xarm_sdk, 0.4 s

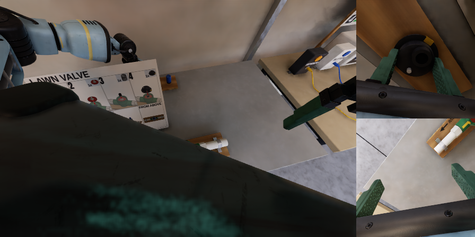R 329 -192 340, -1 0 -100, 0 100 0, 110. L 535 409 38, -1 0 -100, -95 30 1, 56. Base. Head 22 62. Camera 164 24 534, 43 17 -88, 37 -93 0
right.set_servo_cartesian([328.8, -191.7, 340.4, -179.8, -0.4, -179.9])
right.set_gripper_position(850)
left.set_servo_cartesian([534.9, 408.6, 38.2, 179.7, -0.1, -107.5])
left.set_gripper_position(429)
base.move(0.0, 0.0, 0.0)
head.move(21.9, 62.1)

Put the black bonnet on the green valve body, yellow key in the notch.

left.set_servo_cartesian([535.1, 407.8, 71.6, 179.6, -0.1, -107.4])
left.set_gripper_position(353)
base.move(0.0, -0.2, 0.0)
